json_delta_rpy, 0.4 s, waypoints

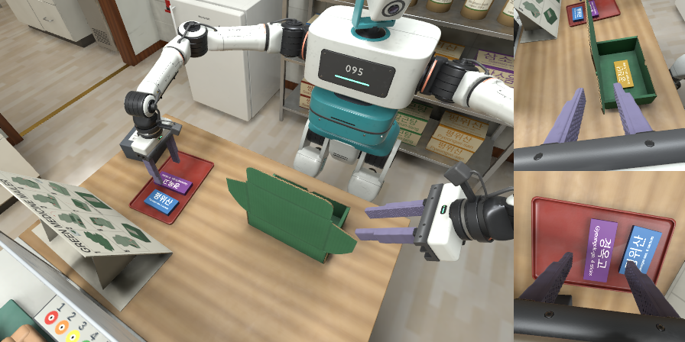R 545 -412 884, 0 0 -100, 99 12 0, 84. L 540 190 1076, 0 -70 -71, -100 0 0, 46. Base. Camera 904 176 1620, -52 -36 -77, -53 85 -4

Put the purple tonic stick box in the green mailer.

{"right": {"position": {"x": -0.1, "y": 0.0, "z": -64.1}, "grip": 0.52}}
